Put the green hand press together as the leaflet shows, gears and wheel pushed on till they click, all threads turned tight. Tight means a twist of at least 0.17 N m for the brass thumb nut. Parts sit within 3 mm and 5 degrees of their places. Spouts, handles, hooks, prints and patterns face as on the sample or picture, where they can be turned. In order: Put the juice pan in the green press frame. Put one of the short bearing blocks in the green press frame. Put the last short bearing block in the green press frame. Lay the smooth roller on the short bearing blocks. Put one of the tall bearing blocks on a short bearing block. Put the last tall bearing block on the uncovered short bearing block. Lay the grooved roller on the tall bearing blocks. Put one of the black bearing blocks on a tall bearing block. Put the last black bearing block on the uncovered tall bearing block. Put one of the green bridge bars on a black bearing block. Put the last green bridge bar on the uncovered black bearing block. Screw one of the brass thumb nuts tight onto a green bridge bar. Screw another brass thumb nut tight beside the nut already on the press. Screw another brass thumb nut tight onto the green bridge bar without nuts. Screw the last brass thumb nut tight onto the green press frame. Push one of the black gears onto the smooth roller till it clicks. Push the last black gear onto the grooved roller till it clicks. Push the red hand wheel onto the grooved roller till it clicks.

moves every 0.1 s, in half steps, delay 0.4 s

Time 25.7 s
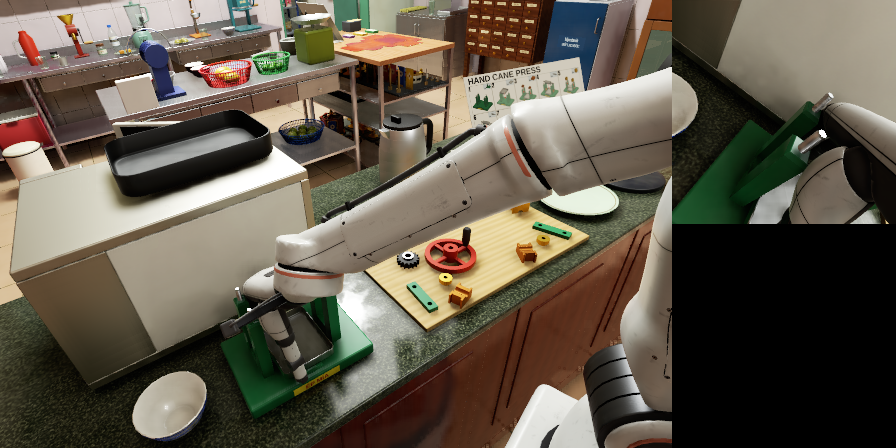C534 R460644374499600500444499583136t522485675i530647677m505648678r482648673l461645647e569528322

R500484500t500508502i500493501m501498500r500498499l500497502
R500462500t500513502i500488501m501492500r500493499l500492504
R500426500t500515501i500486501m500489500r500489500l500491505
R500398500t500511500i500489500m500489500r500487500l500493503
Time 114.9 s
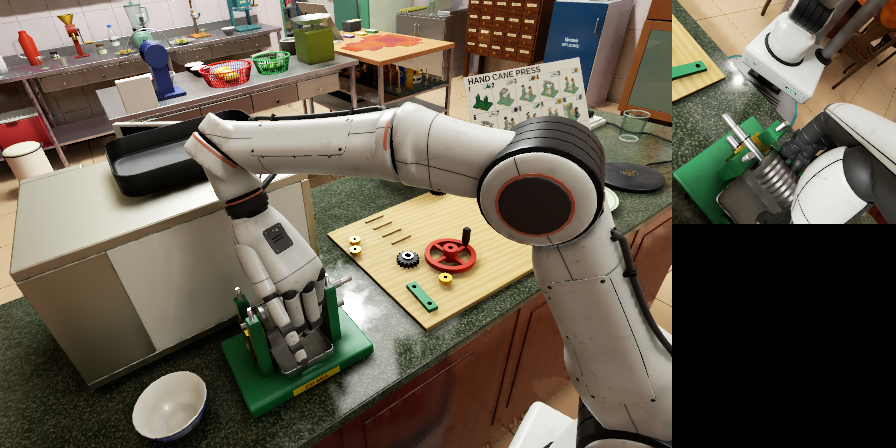C534 R468626379481597517570525433067t523524677i530618683m505607681r481606673l446675621e544550338

Ri500502499
hold
R500498500i500498500
R500496500i500495500
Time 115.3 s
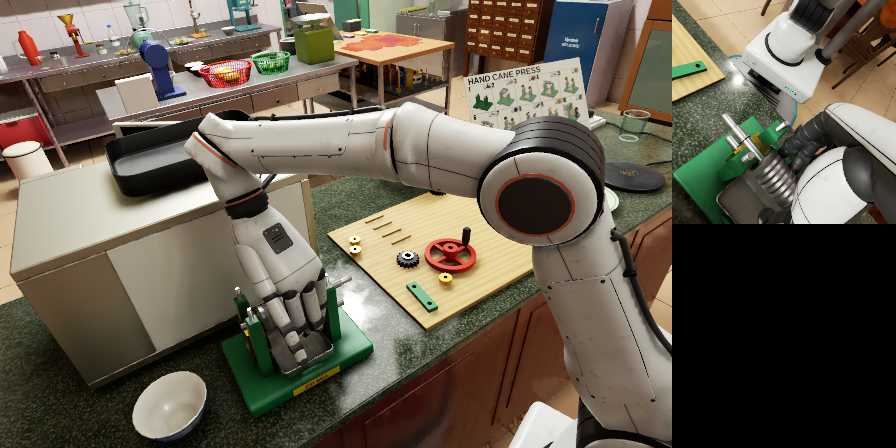C534 R468626379481597517570525433068t523526677i530625682m506606678r482606673l446675621e544550338

hold
Ri500496500
Ri500496499
R503498501
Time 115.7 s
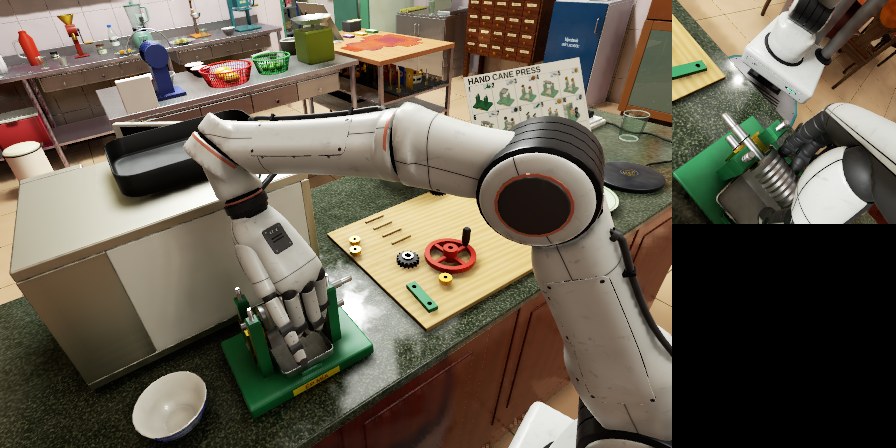C534 R468626379481597517570525433067t523527677i530625682m506605678r482606673l446675621e544550338

R503494501i500496499
R503486501i500495499
R503474501i500494499
R503460501i500494499
R502444499i500495499
R502432499i500496498
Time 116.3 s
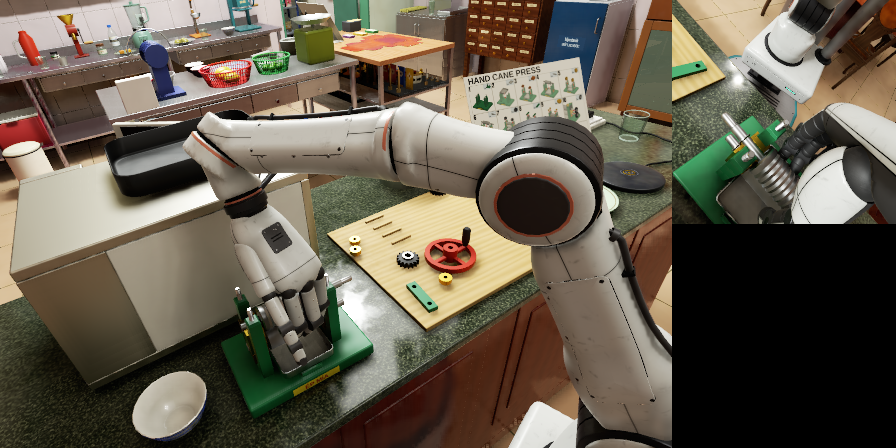C534 R468626379481597517570525433063t523527677i530616681m506605678r482606673l446675621e544550338

R508422504501498502500i500497499
R520420515501492502500
R533436528502486503500
R546462539503480508500
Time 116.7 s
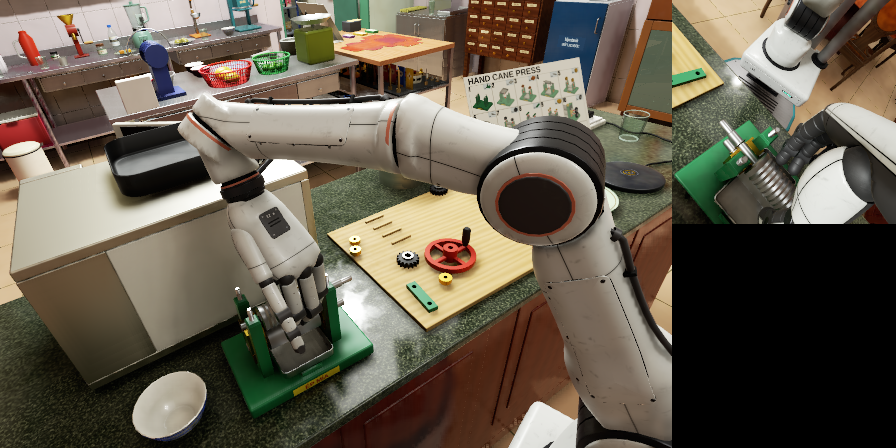C534 R468616379481597516570525433058t523527677i530608679m506605678r482606673l446675621e544550338

R557482546504474509500
R567490549504472509500
R576494560503468512500
R587496572504462514500
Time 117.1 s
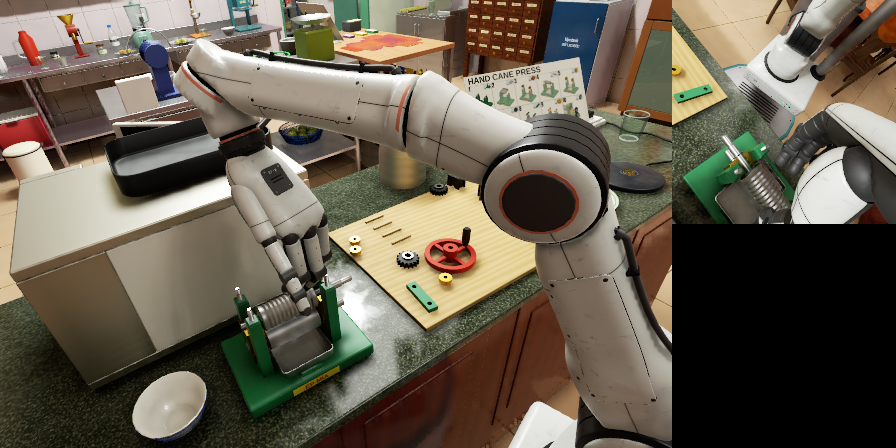C534 R471602382478596516573527437057t523527677i530606678m506605678r482606673l446675621e546549338

R593500577506458513500
R598504581506456513500
R597508584507454510500
R593512585509454506500
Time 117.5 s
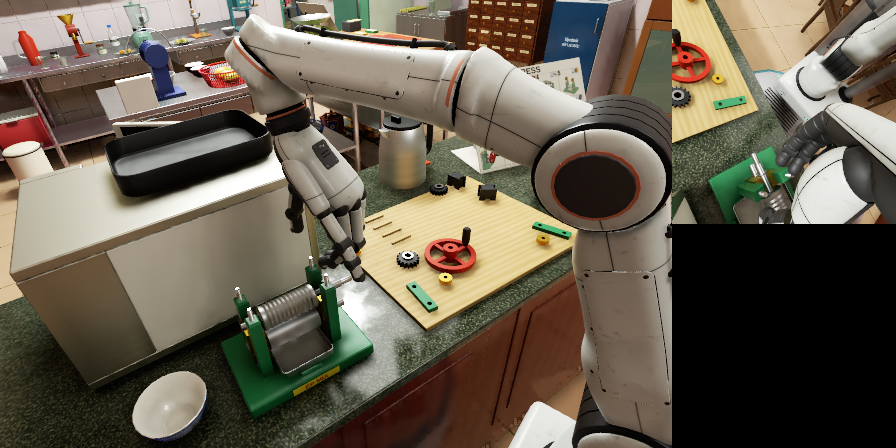C534 R484599393466593512582535455057t523527677i530606678m506605678r482606673l446675621e557545335

R586518585511454502500
R584522586513454501500
R581526585515456497500
R577532583516456494500
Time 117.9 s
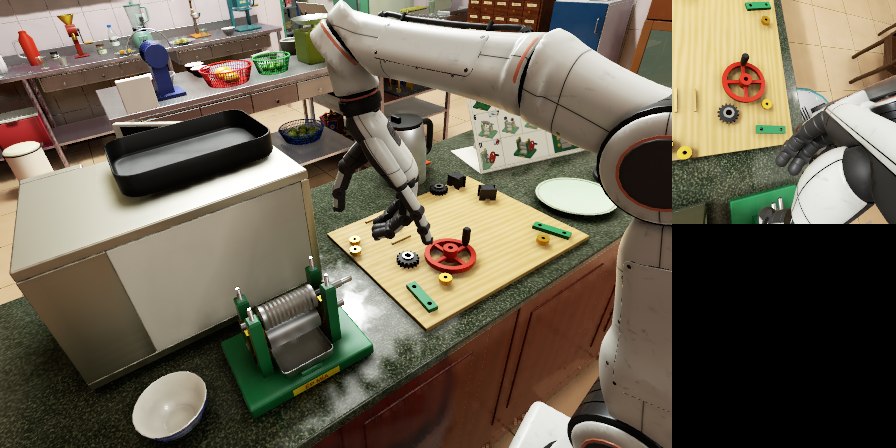C534 R504600410454589501588546486057t523527677i530606678m506605678r482606673l446675621e569542330

R572534582518456491500
R570536583519458489500
R569536581519458489500
R573538584519458489500
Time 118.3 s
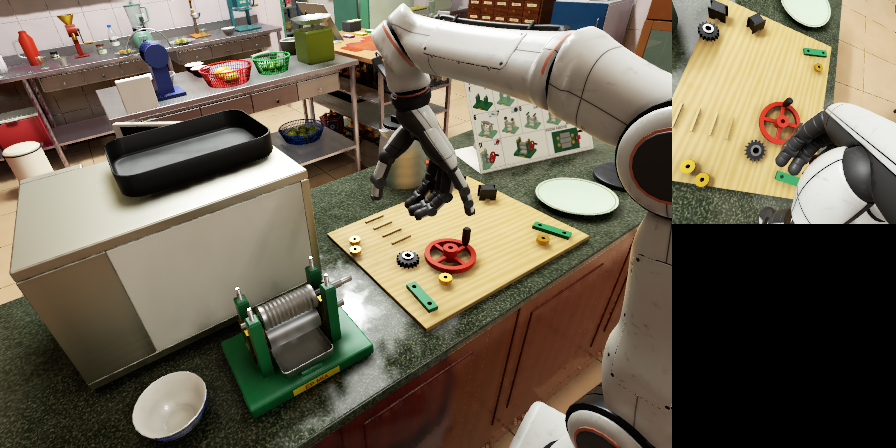C534 R524606429454588491585547524057t523527677i530606678m506605678r482606673l446675621e573542331

R575536582519458489500
R576536584519458489500
R580536586519458489500
R581536585518460491500
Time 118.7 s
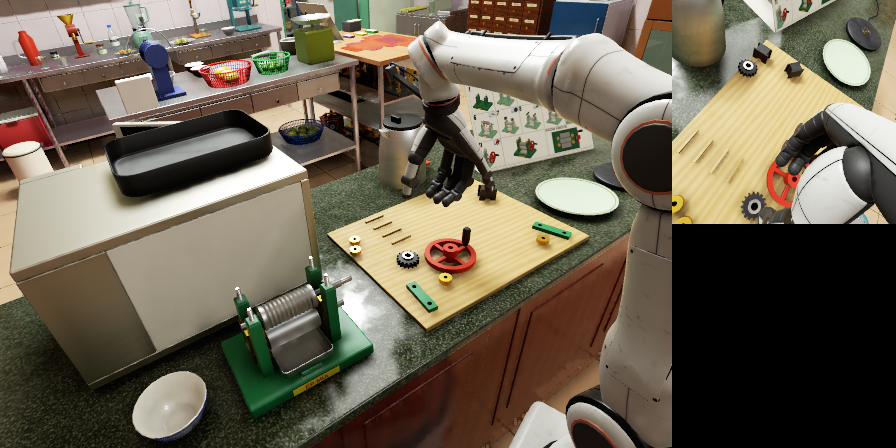C534 R538613445463592487576538553057t523527677i530606678m506605678r482606673l446675621e574542334

R583532584518462491500
R583532584517462489500
R583532584517462489500
R580532583518464488500
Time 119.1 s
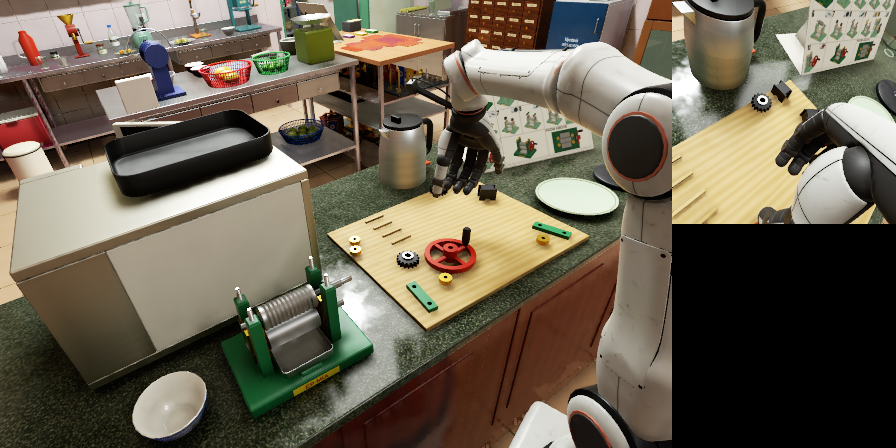C534 R555621463474596487555526579057t523527677i530606678m506605678r482606673l446675621e575543341

R575528575519470485500
R565524565517476482500
R550522549513484484500
R530520530509490489500
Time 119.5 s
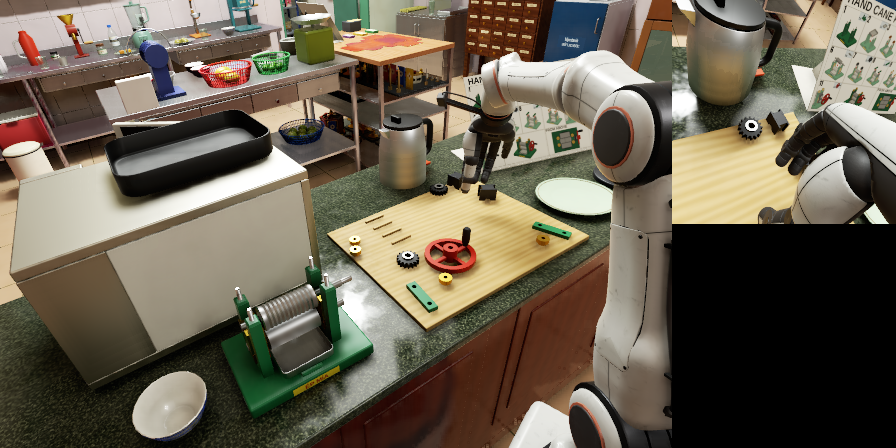C534 R573628481485598490530515594057t523527677i530606678m506605678r482606673l446675621e579547353

R514512514507496496500
R505504504
R499500498502500499500
hold
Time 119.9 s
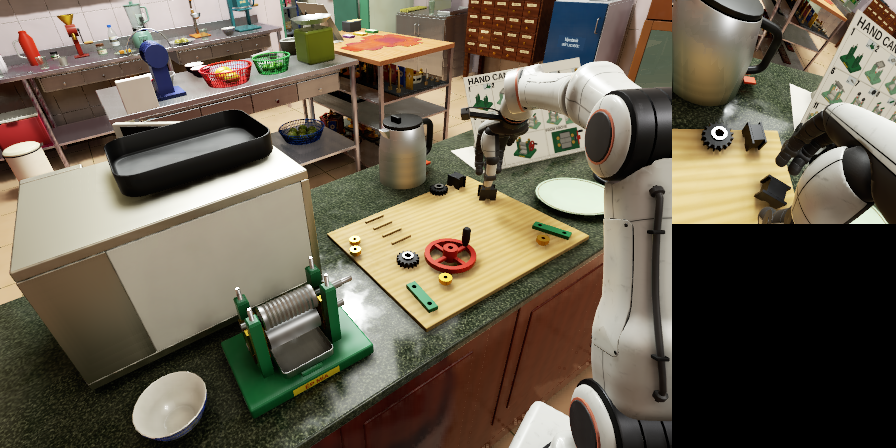C534 R588634496498600497512503599057t523527677i530606678m506606678r482606673l446675621e583552362

R499498498
R499506498t499502500i500494500m500495500r500495500l512476523
R497520495502500499500t499507500l515464529
R497532495t499508500i500494500m500495500r500495500l511469523
